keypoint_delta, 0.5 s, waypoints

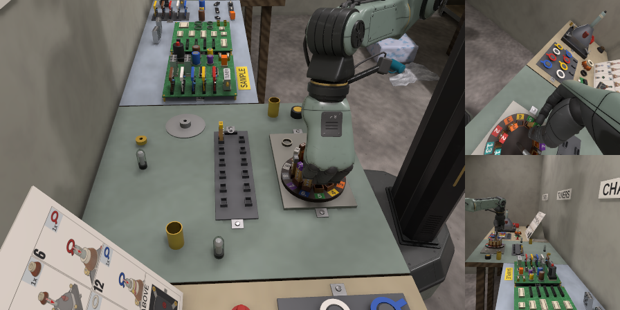R 174 487 500, -2 95 31, 2 31 -95, 0, tips 26 29 150, 26 50 139, 7 43 87, -13 42 77. Camera 572, 1 66 75, 100 -1 0

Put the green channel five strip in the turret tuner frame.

R500518500501499505501502496t500507499i501494497m500501500r500500500
